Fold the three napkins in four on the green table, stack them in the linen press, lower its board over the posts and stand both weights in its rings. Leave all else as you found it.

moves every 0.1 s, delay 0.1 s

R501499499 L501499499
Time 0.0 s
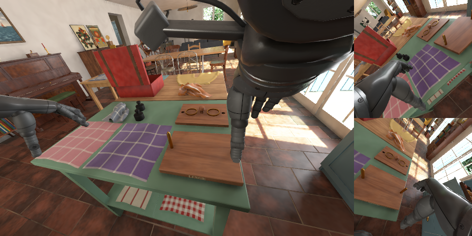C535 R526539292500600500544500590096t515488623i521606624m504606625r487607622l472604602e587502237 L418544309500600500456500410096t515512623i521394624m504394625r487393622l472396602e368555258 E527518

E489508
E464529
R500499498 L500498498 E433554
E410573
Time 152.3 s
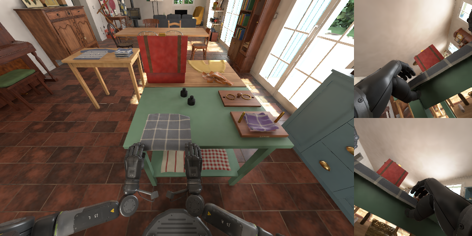C545 R516633327498534594499406534045t515517625i521577625m504577625r488577622l473579609e587629237 L460633328503534594500594466046t515484625i521423625m504423626r488423621l472421609e391610247 E500540

R501485498 L500484498
R501484498 L500484498
R500487499 L501486499
R500491499 L501490500
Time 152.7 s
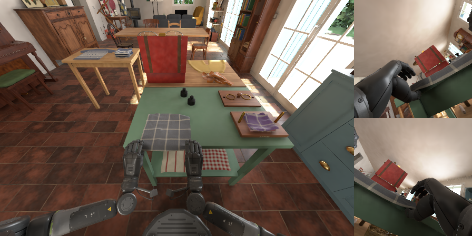C545 R516627327499535594499406535045t515517625i521577625m504577625r488577622l473579609e587629237 L459627327503534594500594466046t515484625i521423625m504423626r488423621l472421609e388608246 E500540

R501495500 L501494500
hold
hold
hold
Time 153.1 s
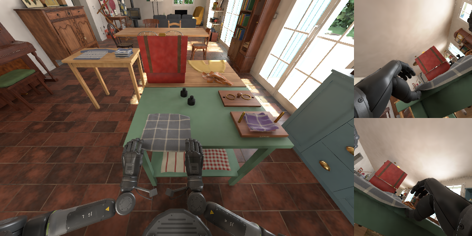C545 R516625327499534594499406534045t515517625i521577625m504577625r488577622l473579609e588629236 L460625327503534594500594466046t515484625i521423625m504423626r488423621l472421609e388607246 E500540

hold
hold
R500500501 L500500501
hold
R500499501 L500500501
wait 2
R500500500t500503500i500498500m500498500r500497500l500498500 L501500500t500497500i500503500m500503500r500503500l501504500
R500501499t500505500i500495500m500495500r500495500l500495500 L501501500t500495500i500505500m500506500r500505500l501506500
Rr500495500 L501501499t500494500i500505500
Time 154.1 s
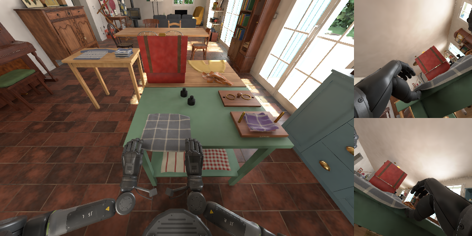C545 R516625327499534594499406534044t515517625i521576625m504576625r488577622l473579609e587629237 L459625327503534594500594466045t515483625i521424625m504423626r488423621l472422609e388607246 E500540

R501501499t500505500i500496500m500495500r500494500l500495500 L500501499t500495500i500505500m500506500r500505500l500505500
R501501499t500504500i500496500m500495500r500494500l500495500 Lt500495500i500505500m500506500r500505500l500505500
R501502499t500504500i500496500r500494500l500495500 L501501499t500495500i500505500m500506500r500505500l500505500
Rt500505500i500496500m500495500r500494500l500495500 L501501499t500494500i500505500m500506500r500505500l500505500
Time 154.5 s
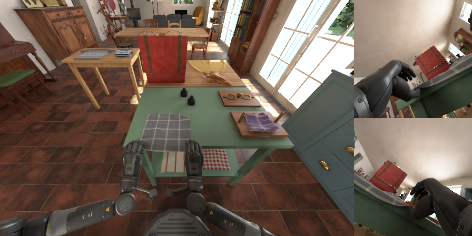C545 R516626326499534594499406534031t515523625i521570625m504569625r488569622l473572609e587629236 L459626327503534594500594466030t515476625i521431625m504432626r488431621l473430609e388607246 E500540

R500501500t500505500i500496500m500495500r500494500l500495500 L501501499t500494500i500505500m500506500r500505500l500505500
R500501499t499505500i500496500r500494500l500495500 L500501499t500494500i500505500m500506500r500505500l500505500
R500501499t499505500i500496500m500495500r500494500l500495500 Lt500494500i500505500m500506500r500505500l500505500
R501501499t500505500i500496500m500495500r500494500l500495500 L501501499t500494500i500505500m500506500r500505500l500505500
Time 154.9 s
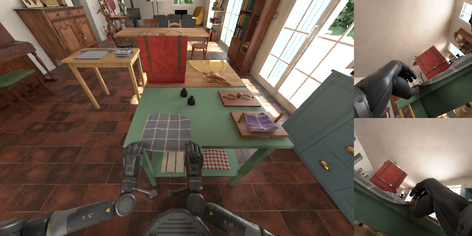C545 R516626326499534594499406534020t515529625i521565625m504564625r488561622l473566609e587629236 L459627326503534594500594466016t515469625i521437625m504439626r488437621l473436609e388608246 E500540

R501501499t500505500i500496500r500494500l500495500 L501501499t500494500i500505500m500506500r500505500l500505500
R501502499t500505500i500496500m500495500r500494500l500495500 L501502499t500494500i500506500m500506500r500505500l500505500
R500503500t500505500i500495500m500495500r500494500l500495500 L500502500t500494500i500506500m500506500r500505500l500505500
R500503500t500505500i500495500m500495500r500494499l500495500 L500502500t500494499i500506499m500506499r500505500l500505500
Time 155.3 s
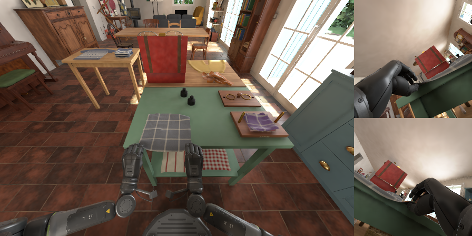C545 R516627325498534594499406534011t515534625i521561625m504559625r488555622l472560609e587629235 L459627325503534594500594466004t515463625i521443626m504446626r488442622l472441609e388608245 E500540

R500502499t500506500i500495500m500495500r500494499l500495500 L500502499t499493499i500506499m500506499r500505500l500505500
R501501499t500506500i500495500m500495500l500495500 L501502499i500506499r500505500l500505500
R501500500t500506500i500495500m500495500l500495500 L501500500t500493499r500505500l500505500
R501496503498500500500t500506500i500495500m500495500l500495500 L501496503498500501500t500498499i499506499r500505500
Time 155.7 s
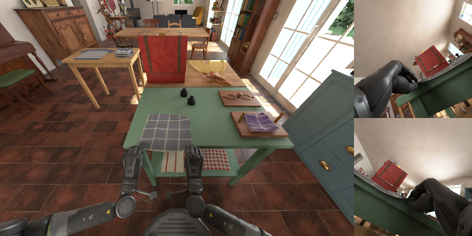C545 R516628325499534594499406534000t515540625i521555626m504552626r488548621l472553609e587629235 L459628325503534594500594466000t515460626i522448626m504451626r488449622l472448609e389608245 E500540

R501492505496500501500t500507499i500494499m500494499 L500491505496500501500t501491497i499505498m500504498e496494505
R501487507494500501500i499492498m500495499 L500486508493499500500t502484494i499508497m501506497e494491507
R501484508492501500500t500512496i499492497m500495498 L501484509492499500500t502477492i499509496m501507497
R500485507493500500500t501519493i498489496m501494497 L501485508493500501500
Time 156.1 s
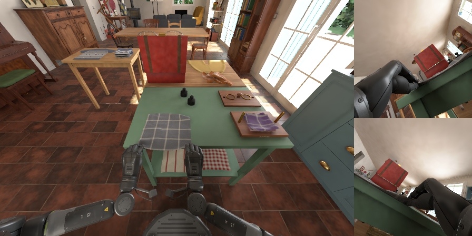C545 R516625327498539592500408539000t516540626i522553626m504549626r488547621l472549609e587629235 L459625327502539592499592461000t514461626i521451625m504452626r488453622l472451609e387606247 E500540

R500489505494500500500t501525491i498487495m501493496 L500488505494500501500t503478492
R501494503 L500493503497500500500i499507497
Ri499486495 Lt504479492
R501499501
